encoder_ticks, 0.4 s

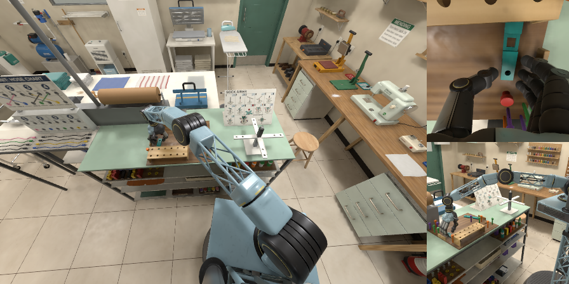R joints -48 79 14 40 -15 62 -40, 621 731 939, -1 -1 -100, -13 99 0, 40, tips 0 -11 175, 30 53 178, 0 52 178, -30 53 179. Torso joints 706. Base. Camera 13 216 1848, 58 10 -81, 16 -99 0
1502,2952,2202,2500,1879,2758,1592,40,0,-11,175,30,53,178,0,52,178,-30,53,179,706,0,0,2048

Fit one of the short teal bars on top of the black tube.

1500,2967,2201,2488,1878,2753,1591,40,0,-10,175,30,53,178,0,52,178,-30,53,179,706,0,0,2048
